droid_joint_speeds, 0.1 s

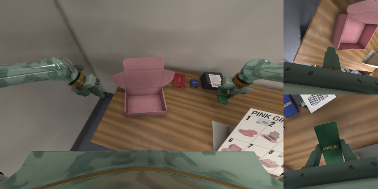R joints 95 68 -122 91 106 -67 65, 437 -460 927, 5 -3 -100, -38 -92 0, 49. L joints 85 62 -102 116 108 -61 70, 396 201 984, 4 -43 -90, 6 -90 43, 0. Torso joints 413. Base. Head 0 57. Camera 112 0 1436, 54 0 -84, 0 -100 0

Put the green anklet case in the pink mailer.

[0.10, -0.11, 0.02, 0.66, -0.31, -0.18, 0.66, 0.68, 0.00, 0.01, 0.00, 0.01, 0.00, 0.00, 0.00, 1.00, 0.000, 0.000, 0.000, 0.00, 0.00, 0.00]
